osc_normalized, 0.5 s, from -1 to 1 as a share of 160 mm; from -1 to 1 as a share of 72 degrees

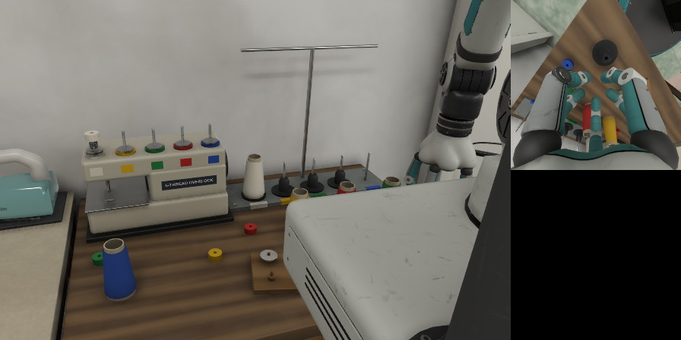R 418 -202 120, 1 0 -100, 11 99 0, 36, tips 0 -26 146, 24 -8 147, 15 21 146, -15 21 147, -25 -8 147. Base. Camera -156 340 524, 86 -26 -44, -28 -96 2

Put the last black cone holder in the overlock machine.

[-0.177, -0.029, -0.144, 0.000, 0.000, 0.000, 0.54, 0.000, 0.000, 0.000, 0.000, 0.000, 0.000, 0.000, 0.000, 0.000, 0.000, 0.000, 0.000, 0.000, 0.000, 0.000, 0.000, 0.000, 0.000]
